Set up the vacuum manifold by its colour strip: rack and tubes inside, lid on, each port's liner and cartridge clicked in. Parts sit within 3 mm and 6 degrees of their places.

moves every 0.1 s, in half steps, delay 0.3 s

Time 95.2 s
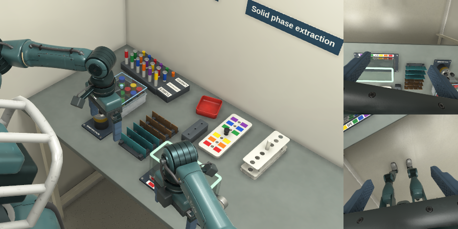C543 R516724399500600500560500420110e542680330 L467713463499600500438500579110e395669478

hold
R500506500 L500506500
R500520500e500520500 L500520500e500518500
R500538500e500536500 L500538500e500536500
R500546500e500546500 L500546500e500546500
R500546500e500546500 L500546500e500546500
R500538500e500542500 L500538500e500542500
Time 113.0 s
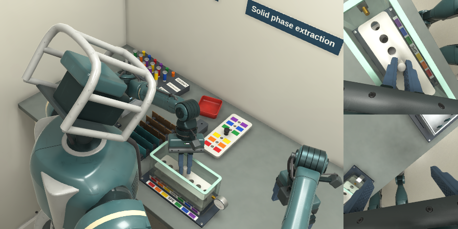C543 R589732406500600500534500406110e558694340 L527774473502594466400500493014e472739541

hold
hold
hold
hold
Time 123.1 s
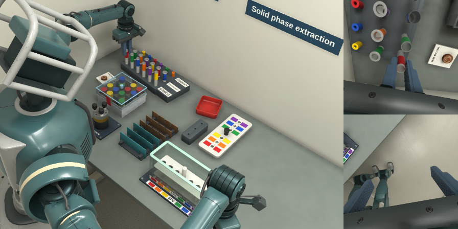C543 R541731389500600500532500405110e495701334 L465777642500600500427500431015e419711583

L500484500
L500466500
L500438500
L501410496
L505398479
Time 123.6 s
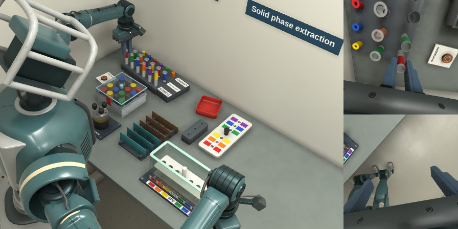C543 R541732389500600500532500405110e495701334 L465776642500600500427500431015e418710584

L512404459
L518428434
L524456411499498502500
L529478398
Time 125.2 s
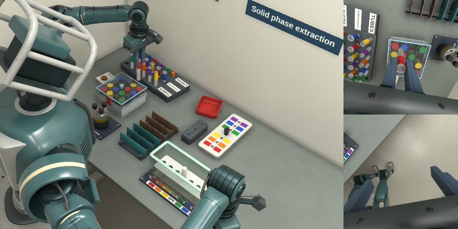C543 R541732389500600500532500405110e495701334 L484745575499600501430500429015e412702584

L530490386499496502500
L524496411
L521496429e549468483
L517496438e537434472
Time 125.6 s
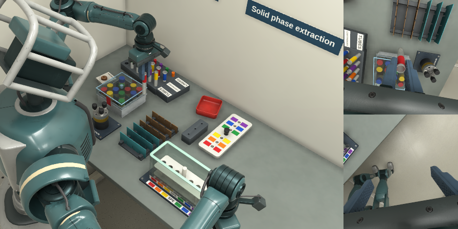C543 R541732388500600500532500405110e495702335 L490743555500600501431501428015e420692582

L519494432e537380445
L520494416e546344408
L525492403500498500500e556348380
L529494398e559384373
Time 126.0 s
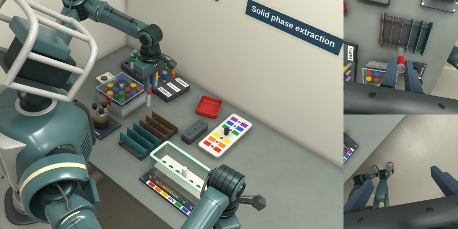C543 R541731389500600500532500405110e495702335 L495743539499600500432500427015e432684578

L530494393499498502500e557416371
L528494392e551442377
L528494392498498499500e547460383
L530502393498498499500e543474388
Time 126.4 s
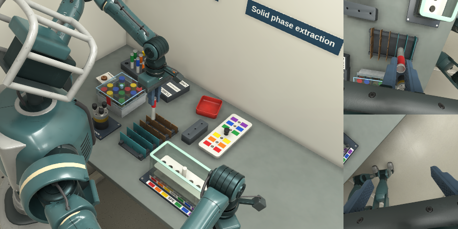C543 R541732388500600500532500405110e495701334 L500741520499600501433500426015e443654556

L525520403e544490397
L515558434499500502500e547508421
L505580469e544520448
L501572491e535522468
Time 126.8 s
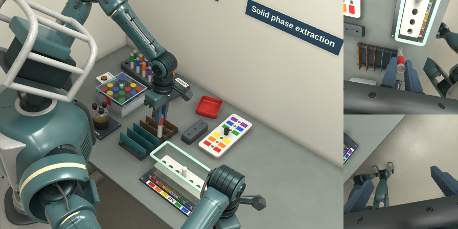C543 R541731389500600500532500405110e495702335 L508740495500600501434500425015e456644525

L500544500e520514485
L500520500
hold
L500500500
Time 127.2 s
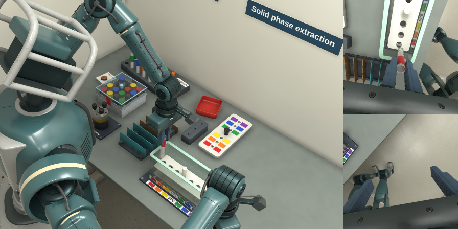C543 R541732389500600500532500405110e495702334 L510753489499600500434500425015e463648517

hold
L502502501
L505508503498500499500
L508518506
L505534503498500499500
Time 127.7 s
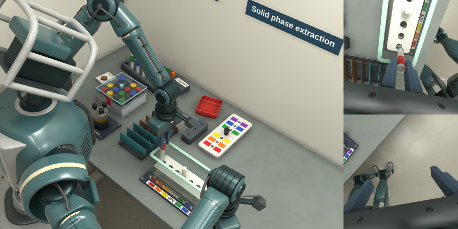C543 R541732389500600500532500405110e495701334 L510756489499600500434500425015e464649516

L503538500
L500524500
L500506500
hold
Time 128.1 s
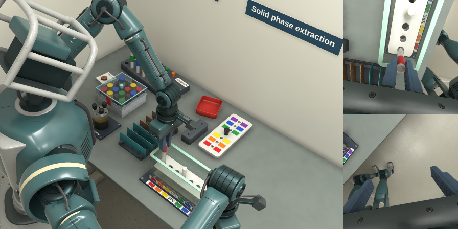C543 R541732389500600500532500405110e495701334 L511761490500600499434499425015e466651517

hold
L500508500500514500500
L500516500500528500500
L500526500499530502500
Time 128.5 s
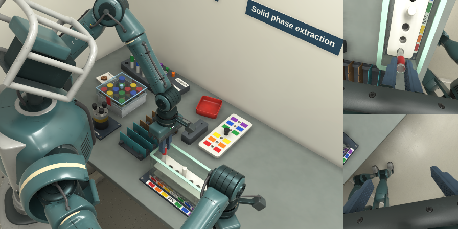C543 R541732389500600500532500405110e495701334 L511763490500600499434500425015e468652516

L500532500500524500500
L500534500500514500500
L500530500
L500520500e511514505
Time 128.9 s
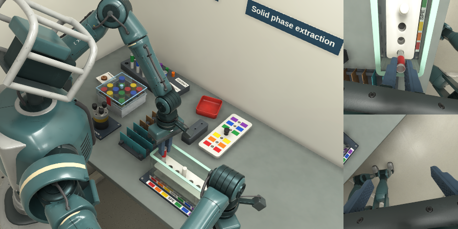C543 R541732389500600500532500405110e495701334 L511768490500600499421499439015e471656518

L500512500
hold
hold
hold
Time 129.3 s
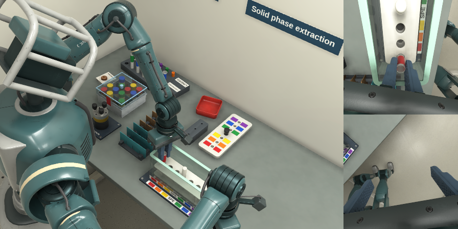C543 R541732389500600500532500405110e495701334 L511772490499600499420499441015e473659518

L500500500500500500510
L500500500500500500508
hold
hold
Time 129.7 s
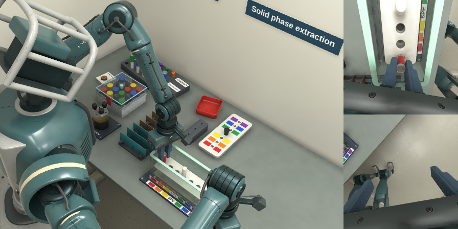C543 R541732389500600500532500405110e495701334 L511772490500600499420499441019e474659518

L500494500
L500482500
L500458500500500500507
L499434502
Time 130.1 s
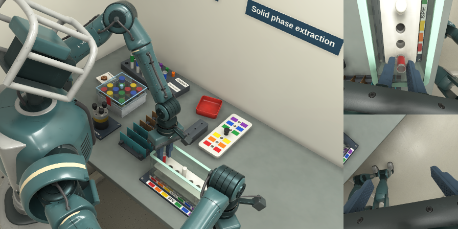C543 R541732389500600500532500405110e495701334 L511772490499600499420499441023e474659518

L502416501
L502412501
L502426501500500500500
L500450500e477488523
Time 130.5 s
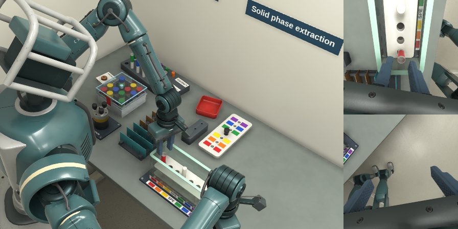C543 R541732389500600500532500405110e495701334 L511762490500600499420499440030e470655521

L500472500e489500522
L502488501
hold
hold
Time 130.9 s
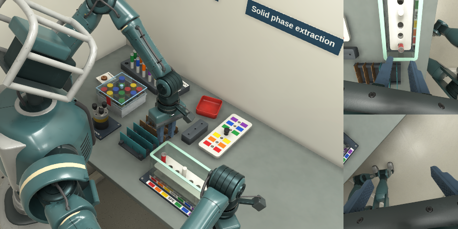C543 R541732388500600500532500405110e495702334 L511748490500600499420499440030e462649526

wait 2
L503500500500502497500
L510500500499506494500
L517500500499512492500
L524498500499516487500
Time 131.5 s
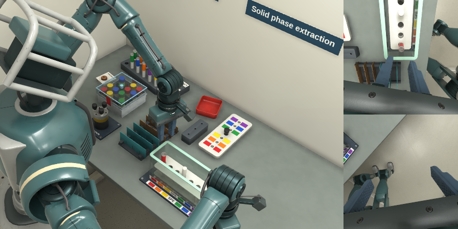C543 R541732389500600500532500405110e495702335 L511747490500600499420499440030e462650527

L532496500498520482500
L537492500498526479500e500506520
L546490498497530476500e501510526
L552488496498534472500e501510523
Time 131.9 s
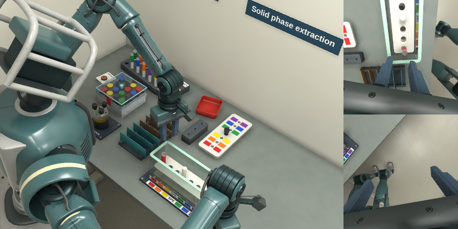C543 R541732389500600500532500405110e495702335 L515747490507600498415505448030e462650528

L556484494499538467500e498510523
L557476489500544463500e497510525
L560470484499548460500e496512527
L560464481501550457500e497514528
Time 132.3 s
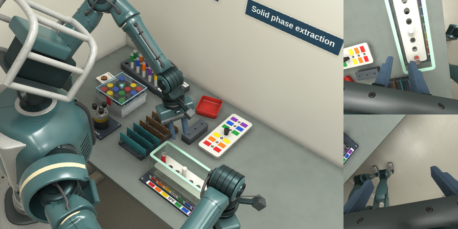C543 R541732389500600500532500405110e495702334 L524745490522597494408519466030e462652532

L560456479504554454500e495514531
L555448475507558449500e495514531
L550442472510560445500e494518533
Re498494499 L541436470511560444500e493520534
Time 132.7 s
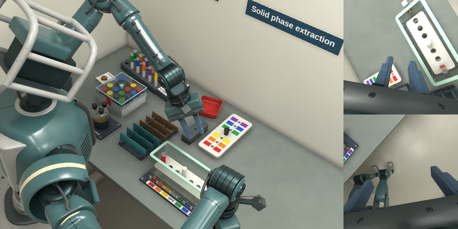C543 R541732389500600500532500405110e495702334 L536739487545588484411545498030e461654538

L533430467514562439500e492520536
L520428468517564436500e490522537
L507426466519566432500e489524539
L494430471521566429500e489526539
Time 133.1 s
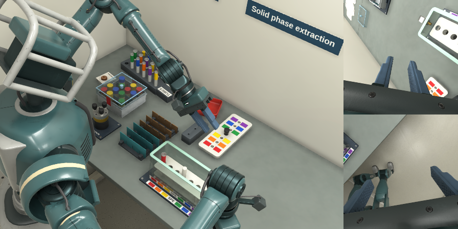C543 R541732389500600500532500405110e495701334 L548726481566565463448575540030e460659546

L480434473525564427500e487528540
L466442478529564425500e487530540
L454454482530564423500e485530538
L444466489534562421500e483530537
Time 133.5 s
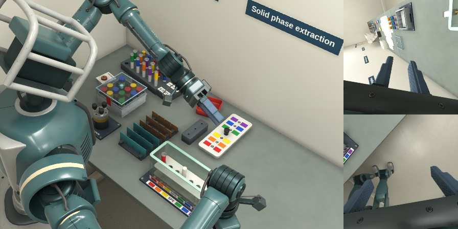C543 R541732389500600500532500405110e495701334 L549713474569542441504579561030e458662552

L436480496536560422500e482532536
L431496507537560424500e480530535
L431512517539558425500e480530532
L431528527540558427500e478530531
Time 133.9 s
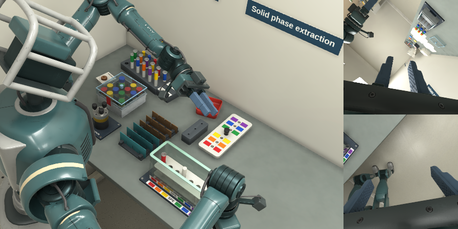C543 R541732389500600500532500405110e495701334 L540703470554525420568544559030e455668560

L433542538543556430500e477530528
L438552549545554434500e476528527
L447560558546552439500e477528525
L454568568547550445500e477526523
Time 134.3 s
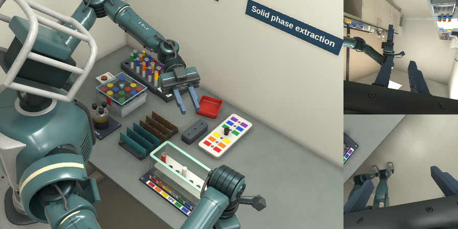C543 R541732389500600500532500405110e495701334 L525704473530527409595484526030e450675567

L460574577548548450500e475524521
L466574586549546456500e476524520
L473570593548544460500e476522517
L478566600549542466500e476524517
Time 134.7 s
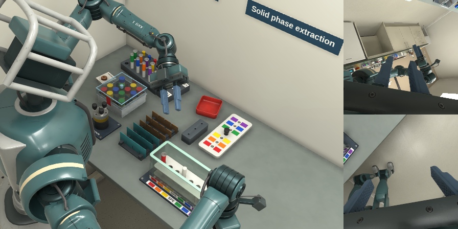C543 R541732389500600500532500405110e495701334 L512719487510552415575440472030e443682574

L482562600548538470500e478520514
L484554602546534477500e476516513
L484548602544532483500e477516511
L487540601544528487500e481514509
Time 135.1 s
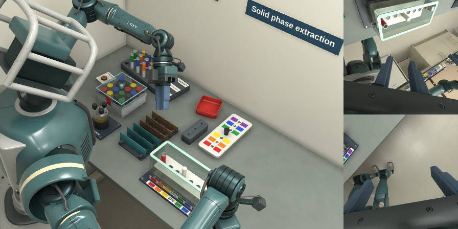C543 R541732389500600500532500405110e495701334 L506732504504574433547440435030e439686577

L490532593540524489500e481514509
L490526589537522492500e481514509
L488520582535520496500e483512507
L488514575531516498500e484510506
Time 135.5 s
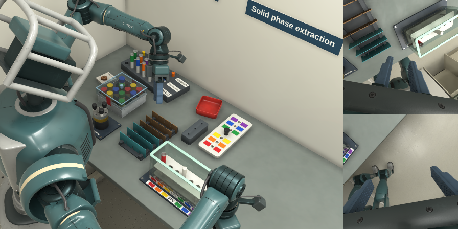C543 R541731389500600500532500405110e495701334 L502743528502593463519464409030e432691580

L490510566527512500500e484508506
L491508557523510499500e490508503
L492504546519508501500e490504503
L492502536514506500500e494502501
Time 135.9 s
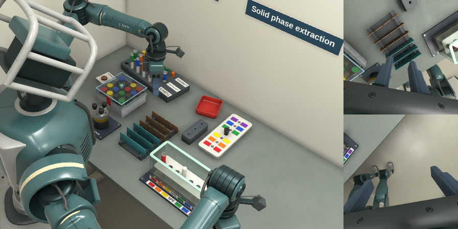C543 R541732389500600500532500405110e495701334 L500747543501599483506483402030e430693581

L494502525510504500500e497504500
L497502515
L499500504502500501500
L500500500502500501500
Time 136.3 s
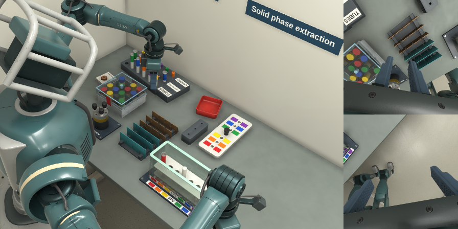C543 R541732389500600500532500405110e495701334 L498748553500600497499497400030e428694581

hold
hold
L497502515500494500500
L493506534500488500500
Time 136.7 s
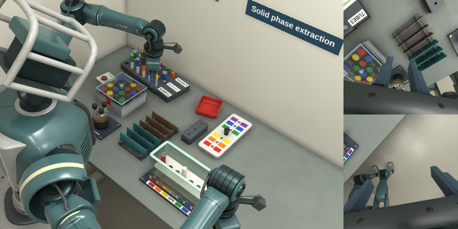C543 R541732389500600500532500405110e495701334 L497748555500600500499500400030e427694582

L487514562500478500500
L484518587500470500500
L481520602500466500500
L480520604500464500500
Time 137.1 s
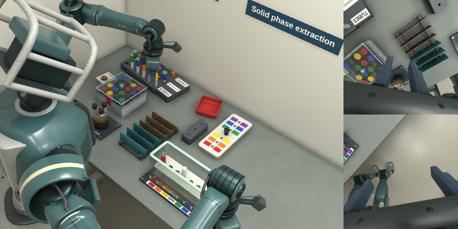C543 R541732388500600500532500405110e495701334 L497748558500600500503500400030e426695582

L482520605500464500500
L480520606500464500500
L480520606500464500500
L480522606500464500500e493504500
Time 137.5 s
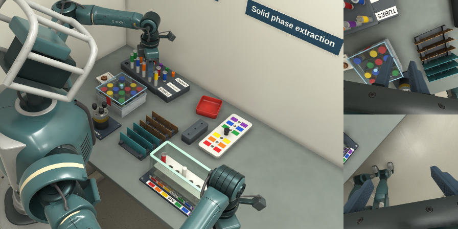C543 R541732389500600500532500405110e495701334 L492752578500600500526500403030e418699583

L482520605501464498500e503496500
L482520600503464500500e514498500
L485526583502470501500
L489534563500476500500
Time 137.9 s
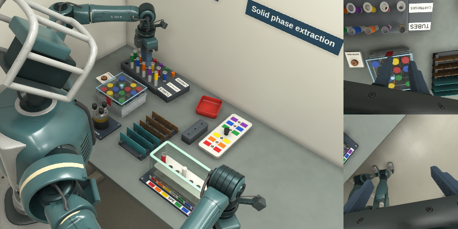C543 R541732389500600500532500405110e495701334 L487758603500600499553499415030e415700584

L493536537
L498534516
L500522503502500501500
hold
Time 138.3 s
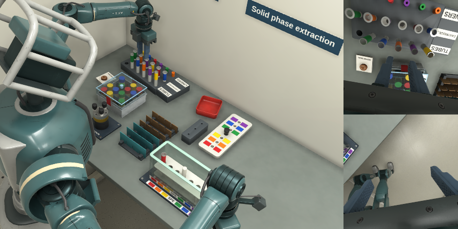C543 R541732389500600500532500405110e495701334 L484763618500600499568500427030e418701583

hold
hold
L504510501
L507522500500502500500
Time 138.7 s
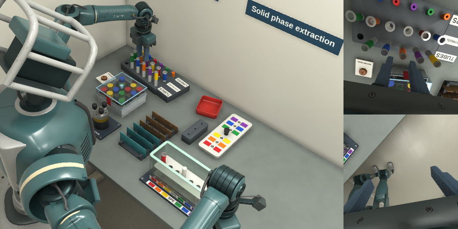C543 R541732389500600500532500405110e495701334 L484767620500600500570500428030e420703583

L507536500
L503542500500502500500
L503538500
L500528500
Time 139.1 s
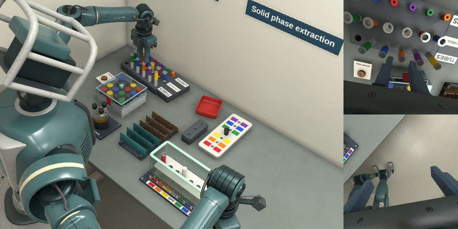C543 R541732389500600500532500405110e495701334 L485770621500600500569500428030e421703583

L500516500
L500506500
hold
L500500500500500500482
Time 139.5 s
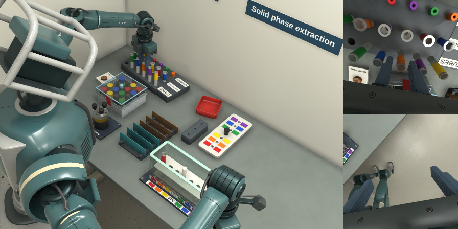C543 R541732389500600500532500405110e495701334 L485777621499600500569500427030e422705583

hold
hold
hold
L500498500500500500495
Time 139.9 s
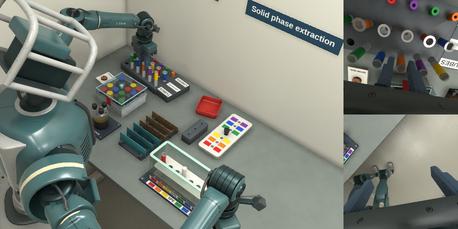C543 R541732389500600500532500405110e495701334 L485778621500600500569500427021e423706583

L500484500
L500466500500500500495
L500436500
L500410497
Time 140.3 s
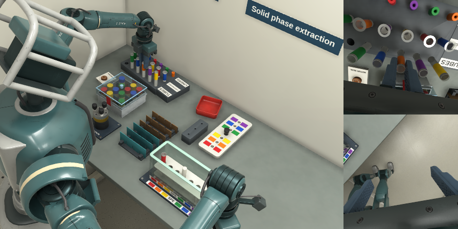C543 R541732389500600500532500405110e495701334 L485777621499600500569500427015e423706583

L504398483
L507404466500502500500
L511428447500512500500
L515452427500522500500
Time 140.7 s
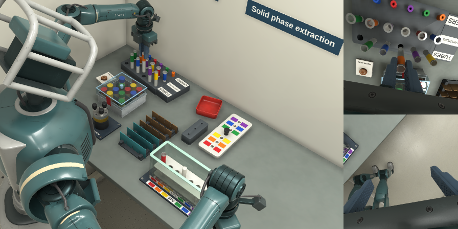C543 R541732389500600500532500405110e495701334 L485762620500600500569500427015e420702583

L520474411500526500500e491484499
L520486399500526500500e496490499
L522490393499524502500e506494499
L522492393497524500500e511492498
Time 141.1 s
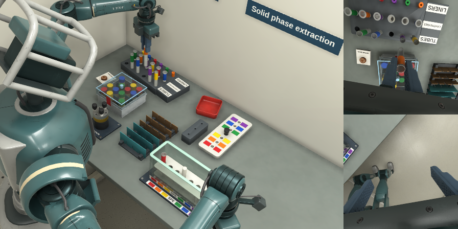C543 R541732389500600500532500405110e495701334 L489748605500600501559500419015e417698583

L524492394497526500500
L522492393500526500500
L524490391500524500500
L522492393500524500500
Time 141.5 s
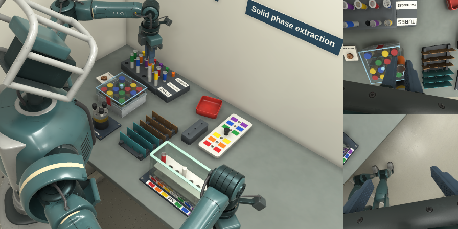C543 R541732389500600500532500405110e495701334 L493747585500600500545500411015e418697583

L524492394497526500500
L522492393497526500500e552480486
L524490394498524499500e558476480
L522490393500524500500e561476477
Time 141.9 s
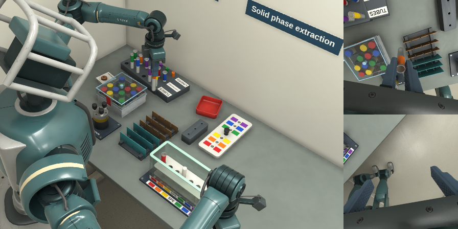C543 R541732389500600500532500405110e495701334 L498745563500600501528501404015e425694582

L522490393500526500500
L524490391498526499500
L524492391498526499500
L522492393500524500500
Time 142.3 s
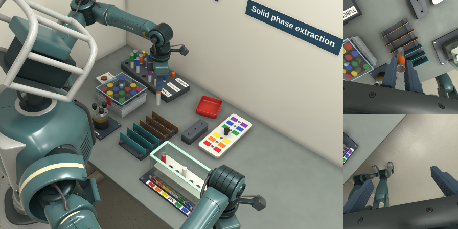C543 R541732389500600500532500405110e495701334 L504743540500600501510501401015e437690578

L522492393499524502500e573478446
L524490394497524500500
L523490396498526499500
L522492397500526500500
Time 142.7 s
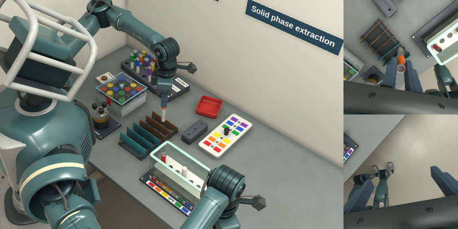C543 R541732389500600500532500405110e495701334 L509741517500600501491501400015e453686570

L521502402500524500500
L517516414498522499500
L512548442498514499500
L507576470
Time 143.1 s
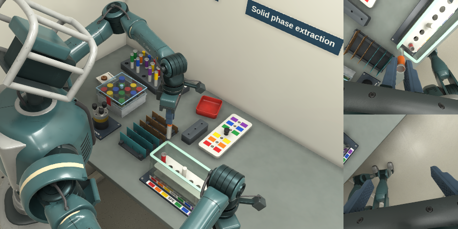C543 R541732389500600500532500405110e495701334 L514739496500600501473500404015e467683557

L503572490
L501548498
L500524500
hold
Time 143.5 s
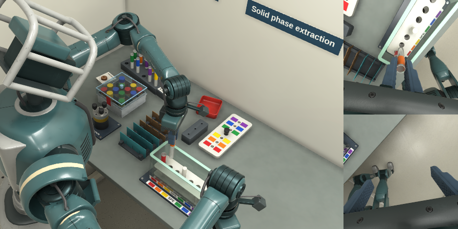C543 R541732389500600500532500405110e495701334 L516752485500600500465500406015e477689548

hold
hold
L500506500
L498516499
L496524499
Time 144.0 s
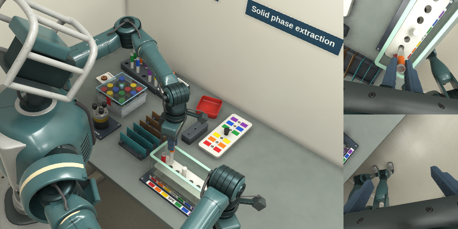C543 R541732389500600500532500405110e495701334 L516755485500600500466500406015e477690548

L497528500
L500536500499500502500e504512498
L500544500
L498548499
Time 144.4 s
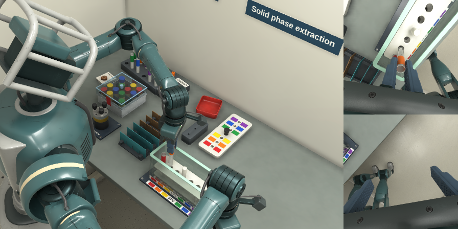C543 R541732389500600500532500405110e495701334 L516758485500600500466500406015e477692548

L500548500
L500540500
L501532498
L501518498
